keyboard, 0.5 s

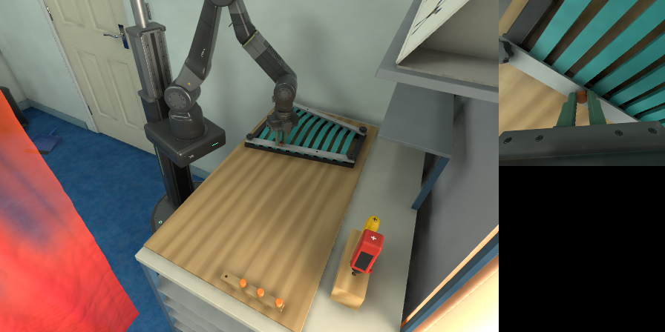R 130 684 906, 0 100 0, 93 0 36, 16. Base. Camera 745, 1 67 74, 100 -1 0

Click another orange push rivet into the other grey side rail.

> r3 z12
